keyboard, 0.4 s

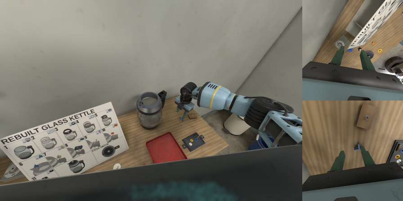R 210 584 446, 1 100 0, 64 -1 -77, 46. L -549 336 158, 0 100 -2, 79 -1 -61, 46. Base. Camera 639, 0 72 70, 100 0 0

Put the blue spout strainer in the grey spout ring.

R> d5 s3 e1 L> a1
